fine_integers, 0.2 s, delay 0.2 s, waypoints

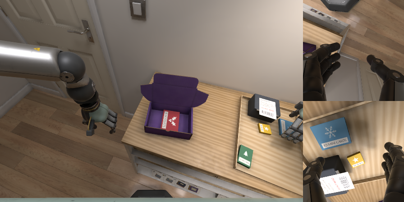R 443 -638 905, -2 2 -100, -83 56 3, 125, tips 0 -72 145, 23 70 147, 0 70 147, -23 70 147. L 415 200 956, 0 -1 -100, 0 100 -1, 56, tips 0 38 145, 23 -36 147, 0 -36 147, -23 -36 147. Base. Head 0 53. Camera 128 -2 1508, 60 0 -80, 0 -100 0
44301,-63831,90529,14657,-27677,-502,12462,0,-7196,14470,2303,7035,14691,0,7036,14682,-2303,7050,14698,41516,19994,95612,63,-31388,118,5556,0,3750,14490,2303,-3558,14683,0,-3576,14658,-2303,-3587,14652,0,0,0,2,9203

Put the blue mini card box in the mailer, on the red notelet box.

46470,-70280,86687,16869,-26370,-366,12504,0,-7277,14475,2303,7026,14698,0,7027,14690,-2303,7040,14706,41499,20052,95539,84,-31418,74,5691,0,3720,14491,2303,-3595,14688,0,-3534,14678,-2303,-3533,14664,8,17,3,29,9197
